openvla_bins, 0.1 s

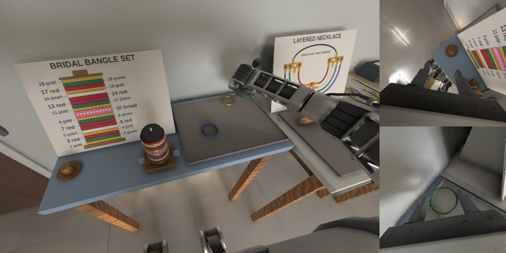R 251 -168 677, 34 0 94, 88 36 -32, 68. L -410 29 276, 0 66 75, 56 -62 55, 60. Base. Head -11 48. Camera 452, 0 -67 -75

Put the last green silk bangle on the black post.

117 129 114 127 120 119 144 128 128 128 128 128 128 139 128 128 128 128 128
